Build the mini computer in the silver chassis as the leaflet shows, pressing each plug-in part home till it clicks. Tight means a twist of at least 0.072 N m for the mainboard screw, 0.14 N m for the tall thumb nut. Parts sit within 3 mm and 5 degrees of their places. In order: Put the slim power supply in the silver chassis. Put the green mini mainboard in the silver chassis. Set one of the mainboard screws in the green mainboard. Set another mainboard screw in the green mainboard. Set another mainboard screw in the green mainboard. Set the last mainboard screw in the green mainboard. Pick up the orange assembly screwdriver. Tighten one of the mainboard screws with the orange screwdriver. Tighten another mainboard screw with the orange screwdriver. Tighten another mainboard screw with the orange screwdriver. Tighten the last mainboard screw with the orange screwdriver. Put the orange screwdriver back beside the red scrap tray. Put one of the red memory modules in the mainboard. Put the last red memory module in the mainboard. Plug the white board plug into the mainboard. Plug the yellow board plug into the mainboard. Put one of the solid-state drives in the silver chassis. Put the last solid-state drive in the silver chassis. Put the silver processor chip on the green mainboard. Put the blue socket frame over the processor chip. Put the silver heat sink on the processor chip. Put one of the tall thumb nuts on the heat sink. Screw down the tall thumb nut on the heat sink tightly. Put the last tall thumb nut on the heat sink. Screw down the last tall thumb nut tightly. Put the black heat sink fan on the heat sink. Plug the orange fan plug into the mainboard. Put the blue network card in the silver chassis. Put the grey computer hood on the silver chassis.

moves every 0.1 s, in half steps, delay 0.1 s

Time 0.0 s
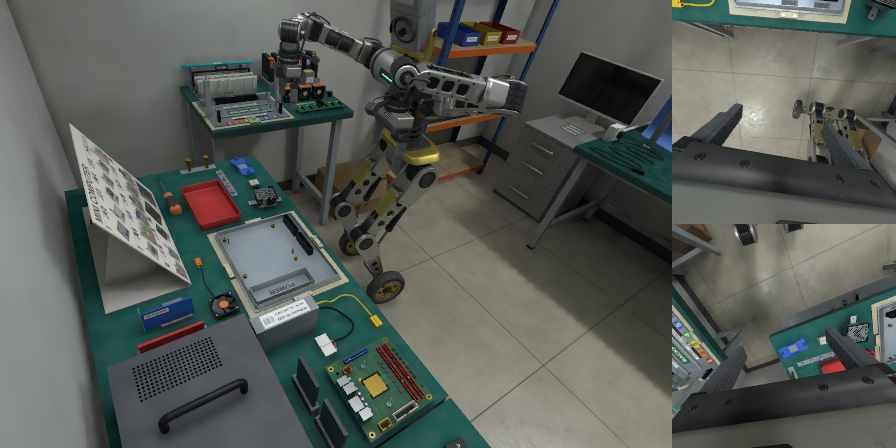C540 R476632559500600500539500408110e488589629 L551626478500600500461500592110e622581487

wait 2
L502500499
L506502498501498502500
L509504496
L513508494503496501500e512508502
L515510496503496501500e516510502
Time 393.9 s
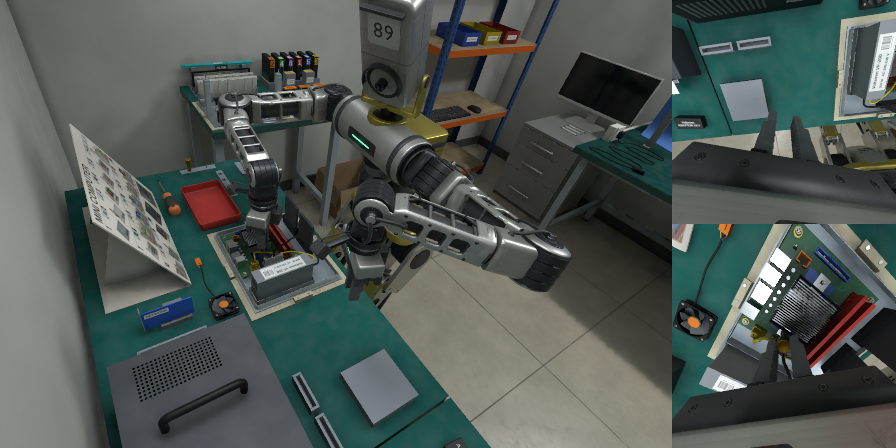C540 R476674428500600500516500599017e447616494 L528642368500600500479500598020e598601360

hold
hold
hold
R500496500
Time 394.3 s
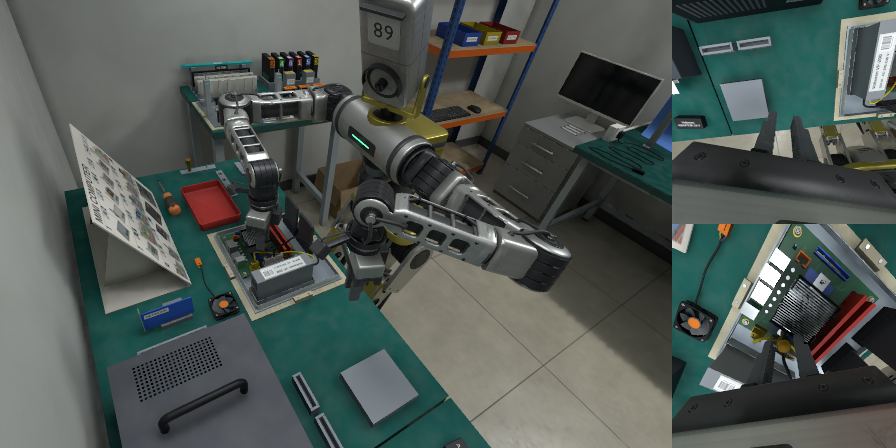C540 R476674428500600500517500599027e447616494 L528642368500600500479500598020e598601360

R500476500
R499452503
R496426506500498500500
R487416516500494500507
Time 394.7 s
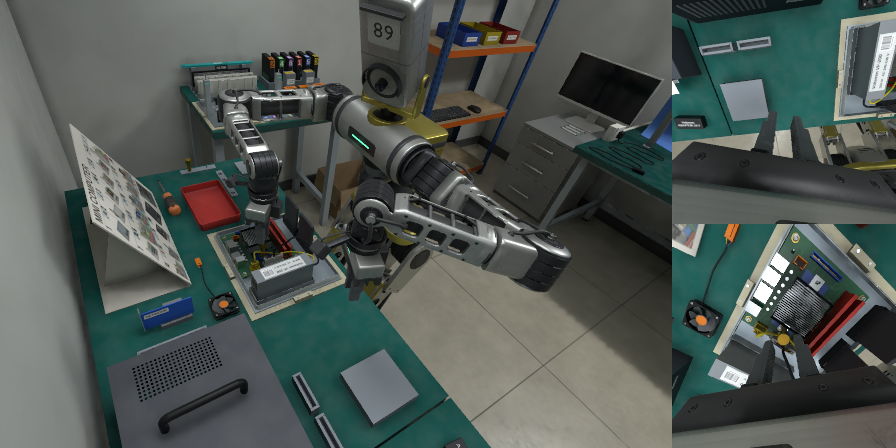C540 R475664429500600500516500599027e447611495 L528642368500600500479500598020e598601360

R468442542500484500500
R449478568500476500500
R437504582500472500500
R438514583500470500500
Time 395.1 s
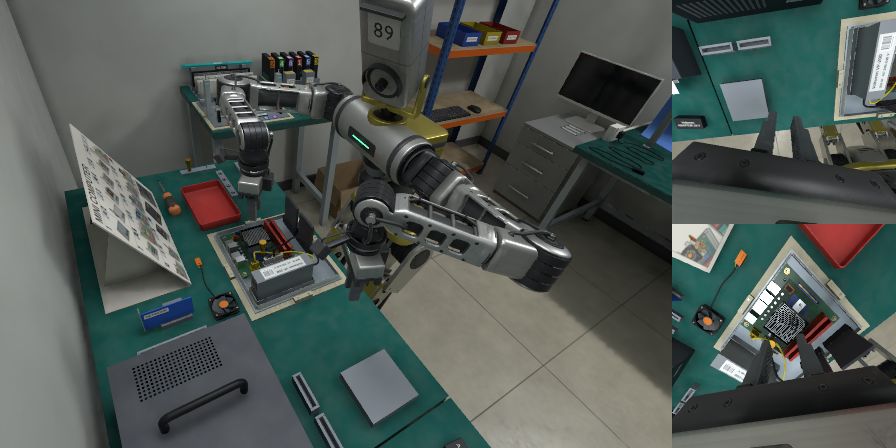C540 R465657442500600499500501600034e442608510 L528642368500600500479500598020e598601360

R437518582502470499500
R437518582502472499500
R438518583500472500500e504502596
R438518583500470500500e510504594
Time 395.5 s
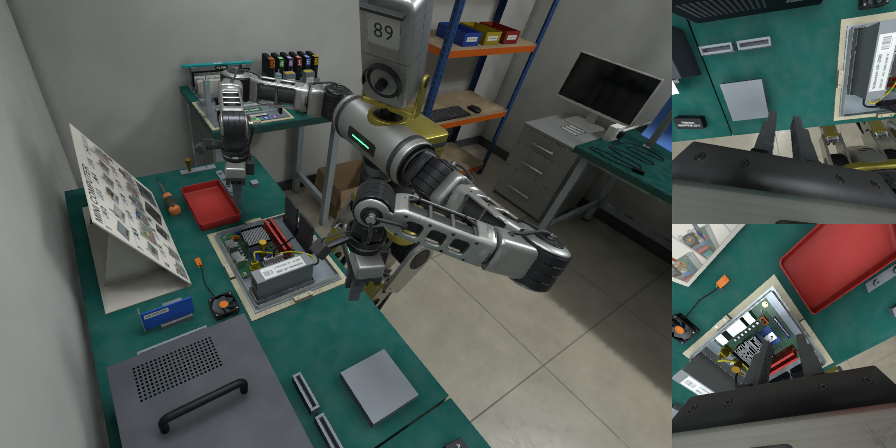C540 R452661460500600499479501598034e442611531 L528642368500600500479500598020e598601360

R436516584501470502500e516508587
R435518582501470502500e520508581
R437518582500470500500
R437516582500470500500
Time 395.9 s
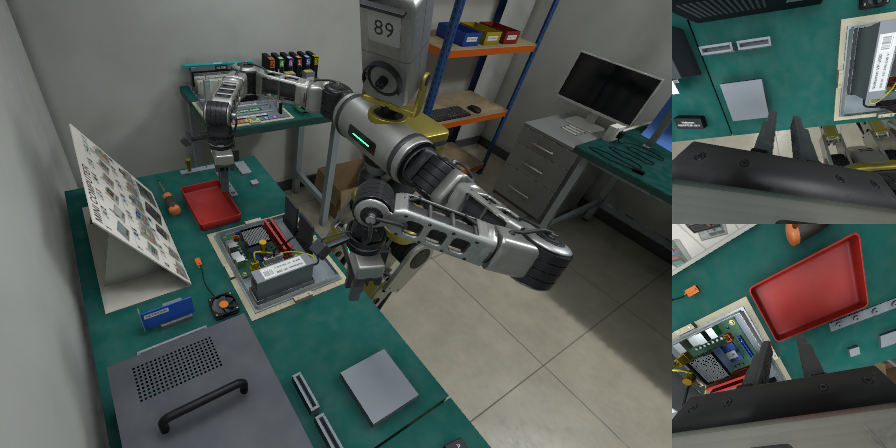C540 R438665478500600499457501590034e446612550 L528642368500600500479500598020e598601360

R438516583500470500500
R438518583502472499500
R438518583501472502500
R435516582501470502500
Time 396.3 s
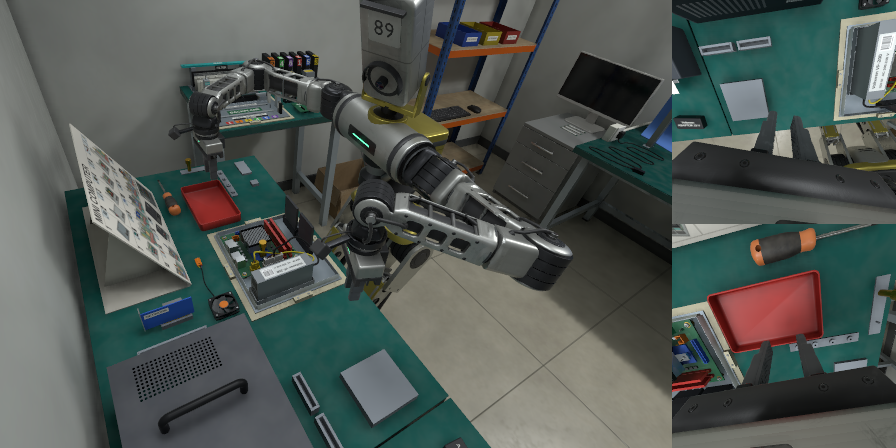C540 R424669496500600500439501579034e452614562 L528642368500600500479500598020e598601360

R435516582500470500500
R437516582500470500500
R438518583500470500500
R437518582501470502500
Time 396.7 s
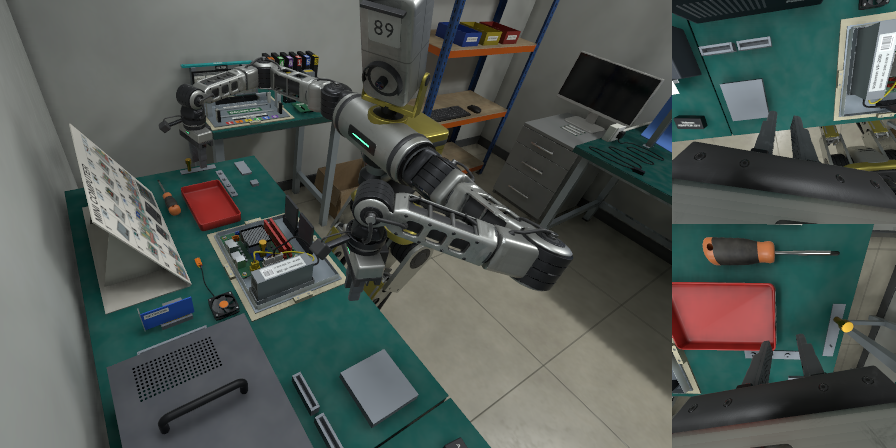C540 R410672514501600499423501564034e456615569 L528642368500600500479500598020e598601360

R440516578501472502500
R447514569500474500500
R461510552500480500500
R475506533501488502500
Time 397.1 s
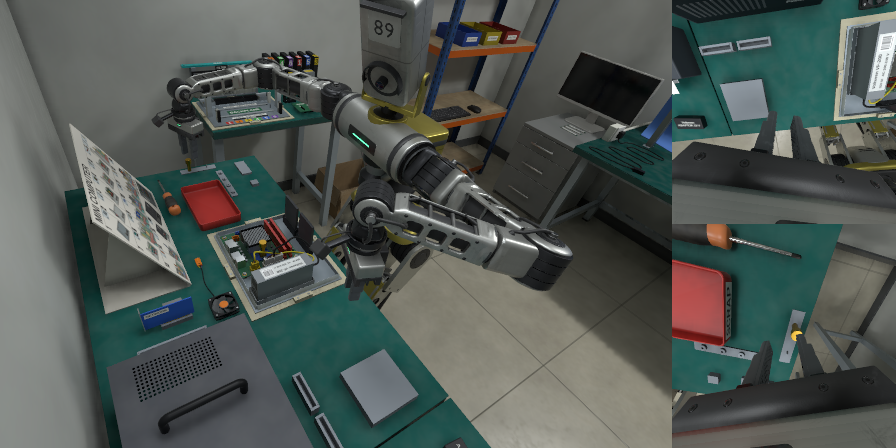C540 R399675529501600499413501549034e457615570 L528642368500600500479500598020e598601360

R487502516501494502500
hold
hold
hold
hold
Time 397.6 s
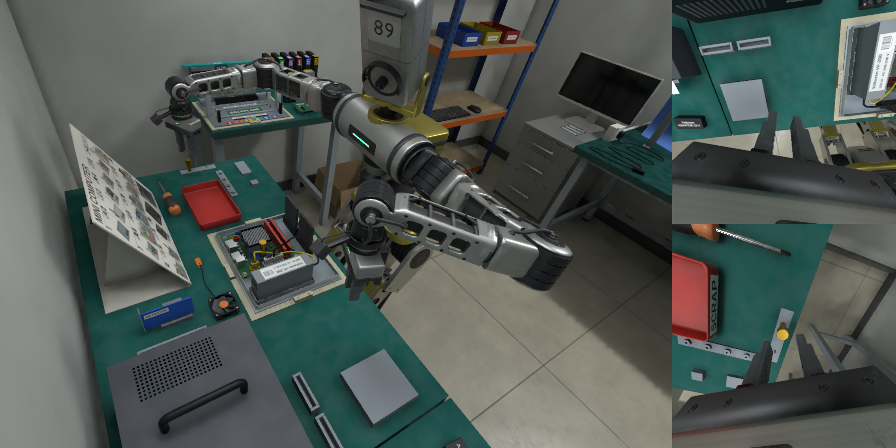C540 R397676531500600500411500547034e457615570 L528642368500600500479500598020e598601360

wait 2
R500518496
R499536494
R499538494e492500492
R501528497e496500495
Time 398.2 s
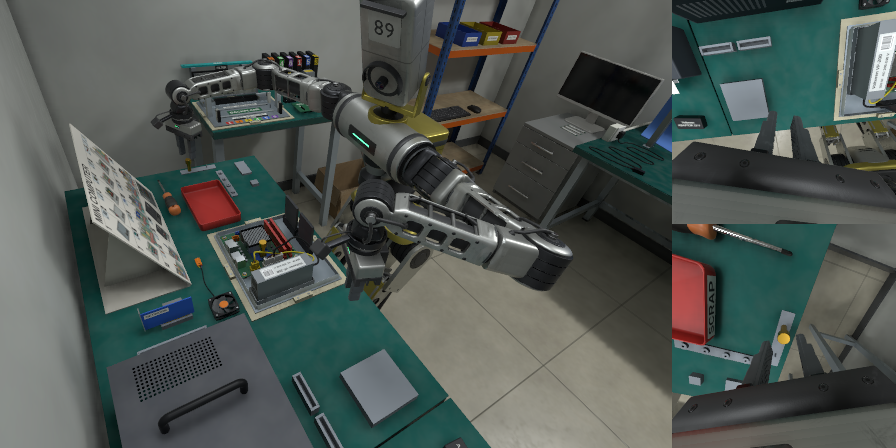C540 R397681530500600500412500547034e457616569 L528642368500600500479500598020e598601360

R500514500
hold
hold
R500500500502500499492
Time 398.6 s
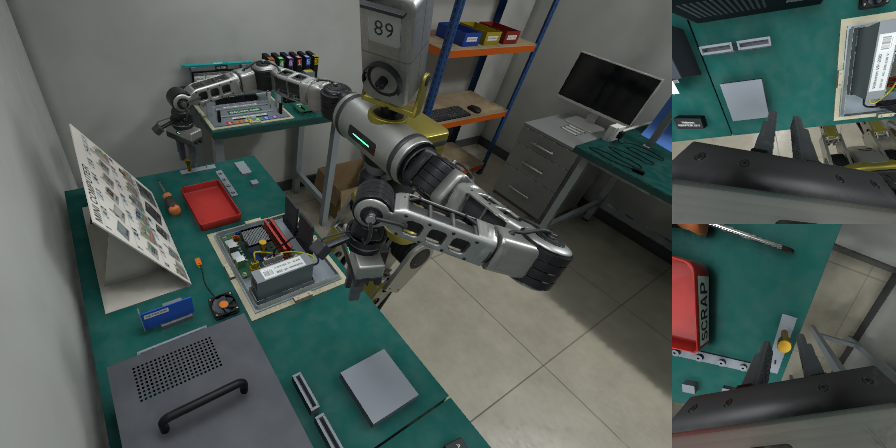C540 R397683530500600500412500547034e457616569 L528642368500600500479500598020e598601360

hold
R500500500500500500492
hold
R500500500500498500492
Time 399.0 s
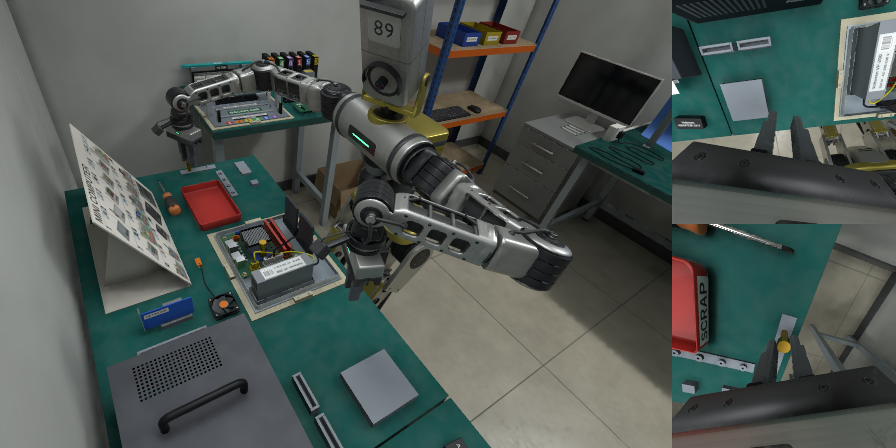C540 R397683530500600500412500547019e456616569 L528642368500600500479500598020e598601360

hold
R500500500500500500500
hold
R500500500500500500492
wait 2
R500480500
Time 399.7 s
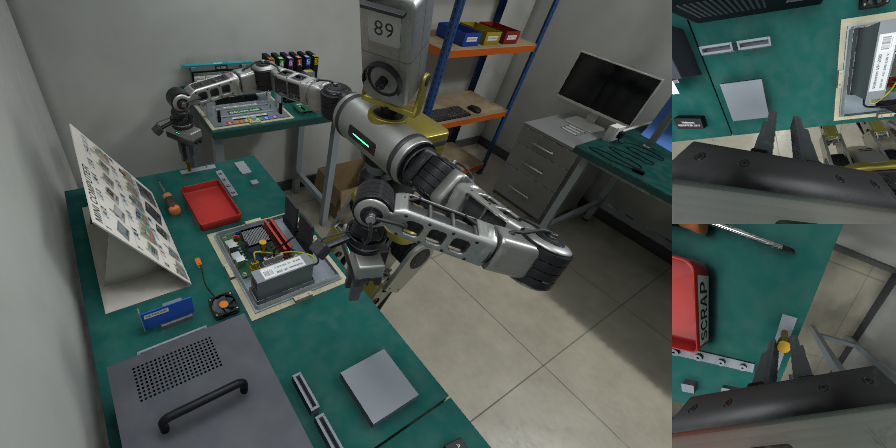C540 R397683530500600500411500546017e456616568 L528642368500600500479500598020e598601360

R502460499
R505448496498494501500
R510450487498486501500
R520464472500468500500
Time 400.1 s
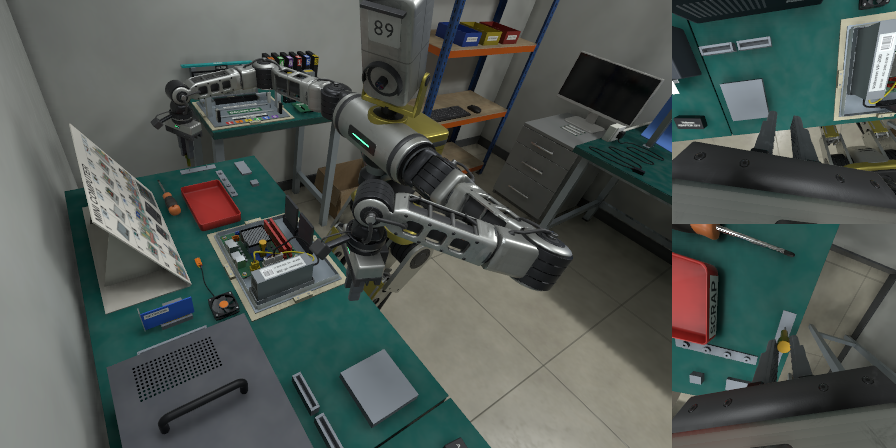C540 R398675529500600499410500543017e457614570 L528642368500600500479500598020e598601360

R532476458502450499500
R541484448500436500500
R547484443500428500500
R548486440500424500500
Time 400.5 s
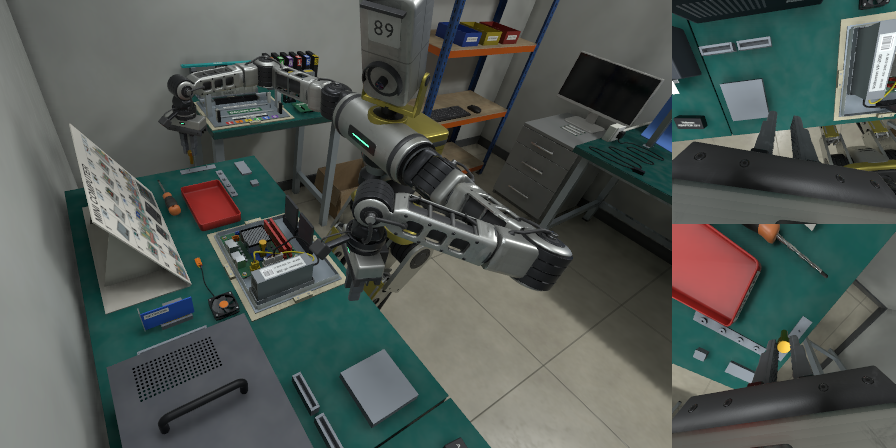C540 R405670519500600500400500505017e457614570 L528642368500600500479500598020e598601360

R547486438500424500500
R549484437499424498500e487492486
R550484439499426498500
R548486440500426500500
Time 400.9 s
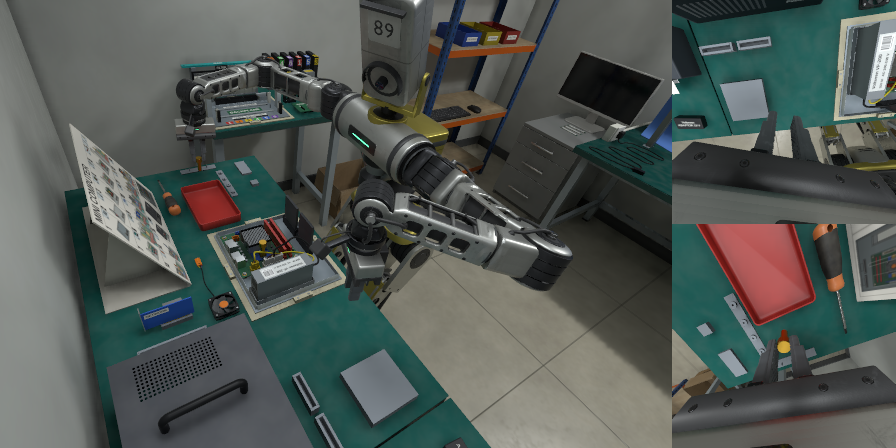C540 R416666506500600500414500449017e455613566 L528642368500600500479500598020e598600360

R548486440500424500500
R547484438500424500500
R547484438499426498500
R548484440499426498500e476492460
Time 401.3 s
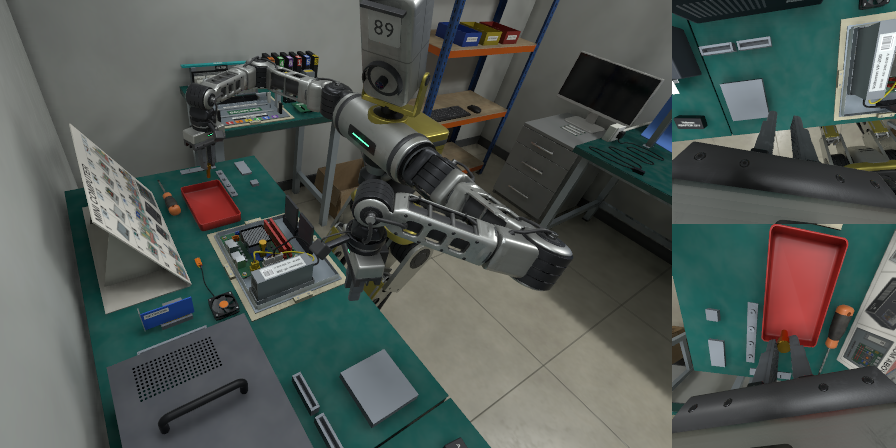C540 R426663493499600500455500411017e450613560 L528642368500600500479500598020e598601360

R550486439500424500500e479492457
R548486440500424500500e479492450
R548486440500424500500e479492446
R548484440500424500500
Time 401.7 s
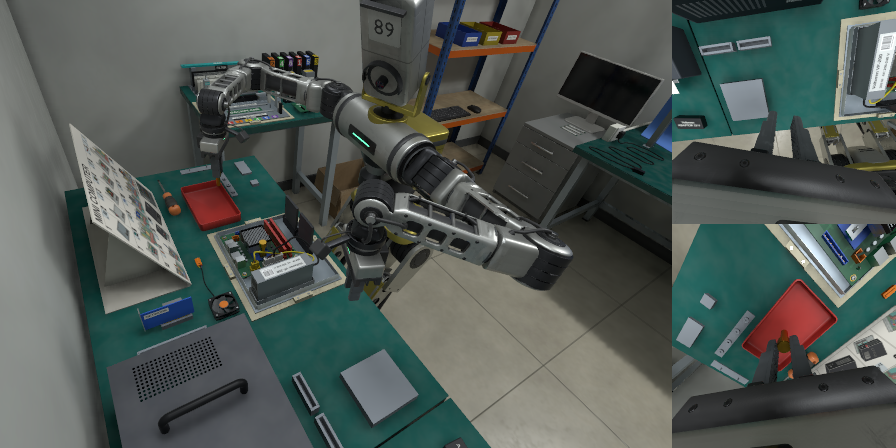C540 R437660480500600500511500401017e446611550 L528642368500600500479500598020e598601360

R548484440500426500500
R547484438500426500500
R549484437500424500500
R550484439500424500500
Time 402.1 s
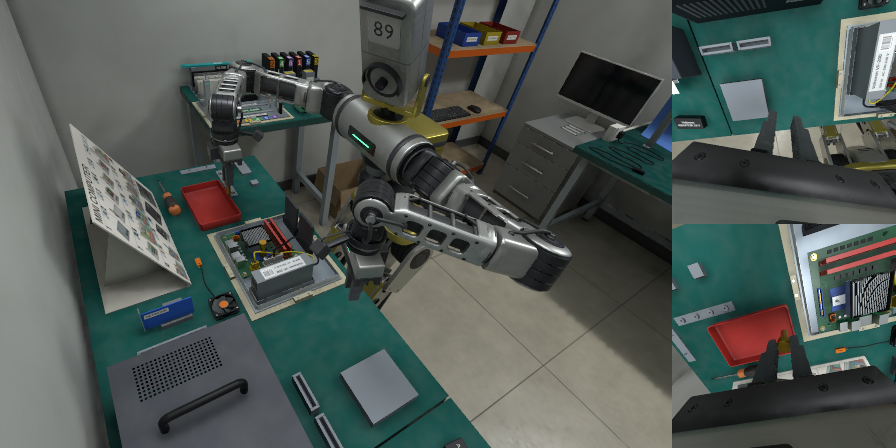C540 R448657466499600500563501422017e442609536 L528642368500600500479500598020e598601360

R548486440500424500500
R547486438500426500500
R546490441500428500500e499488433
R537520454499442498500
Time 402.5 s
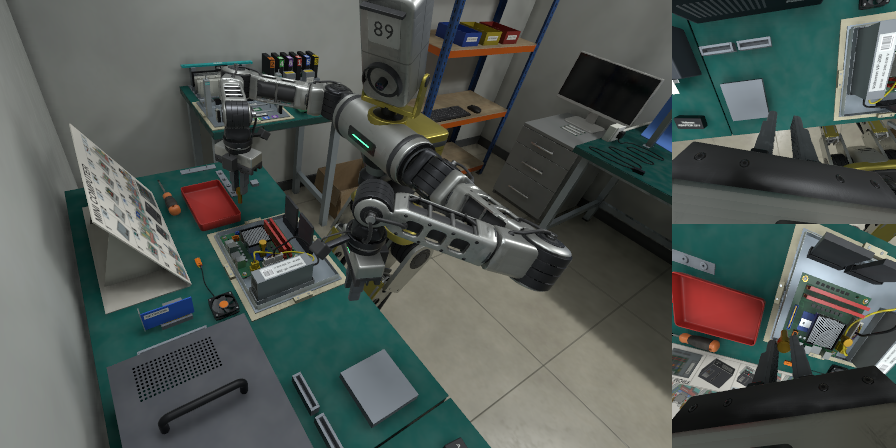C540 R459654453499600500595501468017e441608521 L528642368500600500479500598020e598601360

R524550470499462498500
R512554486500480500500
R503540497
R502520499
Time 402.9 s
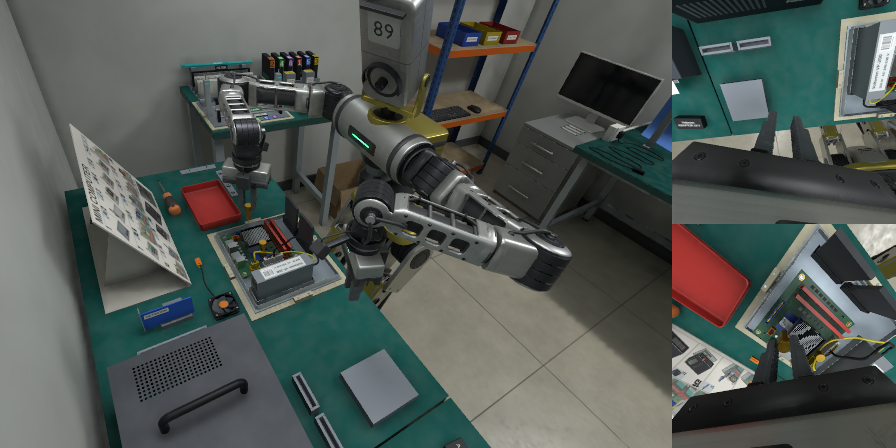C540 R463662448499600500600501493017e441612516 L528642368500600500479500598020e598601360

hold
hold
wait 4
R498510501
R498518501499500498500
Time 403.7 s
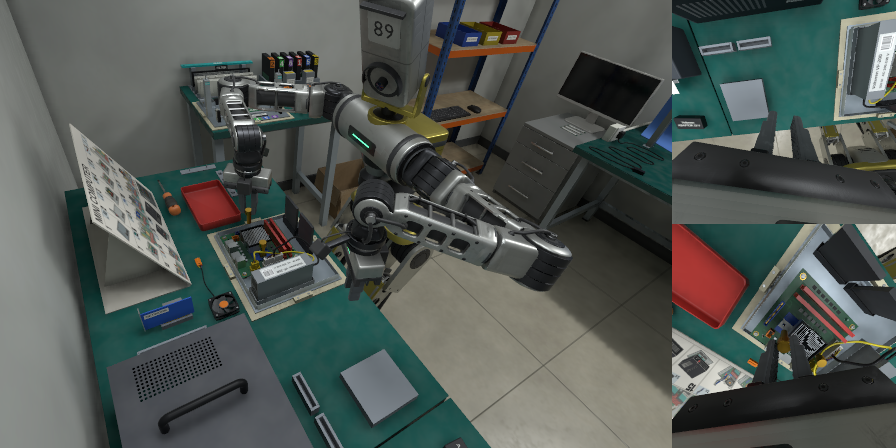C540 R463664448499600500600501493017e441613516 L528642368500600500479500598020e598601360

R498522501
R500522500
R500522500
R500518500
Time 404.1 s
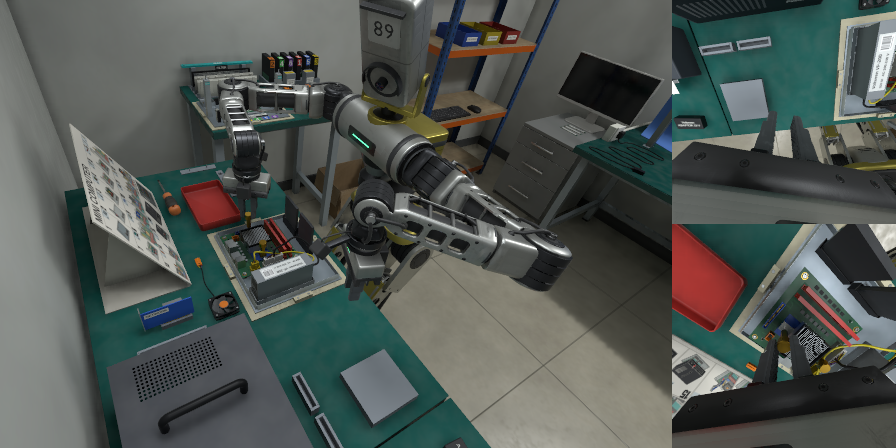C540 R463669448500600500600500493017e441616517 L528642368500600500479500598020e598601360

hold
hold
R500500500
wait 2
R500504500
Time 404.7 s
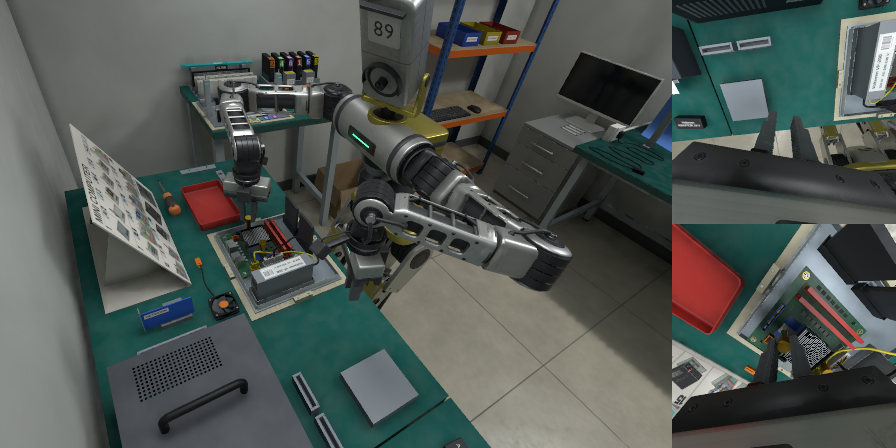C540 R463671448500600500600500493017e441616517 L528642368500600500479500598020e598601360

R500510500
R500512500
R499510498
hold
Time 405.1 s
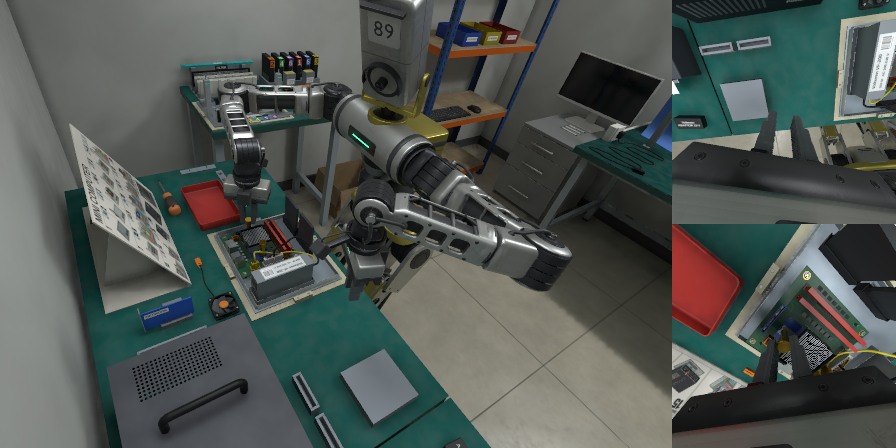C540 R463673448500600500600500493017e442617517 L528642368500600500479500598020e598601360

R500500500
R499498498
hold
hold
R499500498
R499504498
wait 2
R499502498500530500500
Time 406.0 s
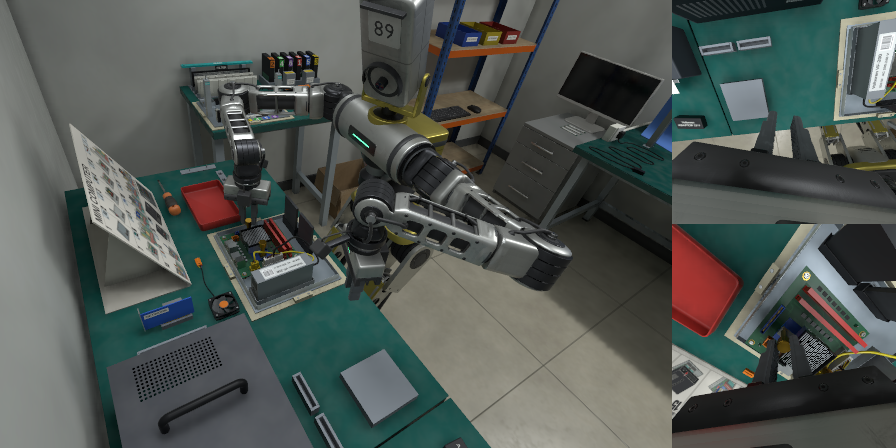C540 R463673448500600500600500493017e442618517 L528642368500600500479500598020e598601360

R499502498500564500500
R499502498500590500500
R497502499500604500500
R497502499500612500500
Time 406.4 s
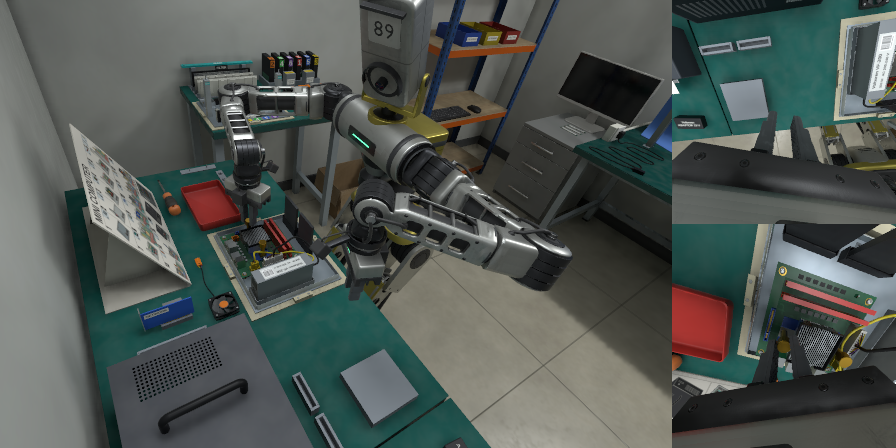C540 R463673448501600500578500438017e442619517 L528642368500600500479500598020e598601360

R498502501501614502500
R498502501501614502500
R498502501500612500500
R498502501500612500500e501500497
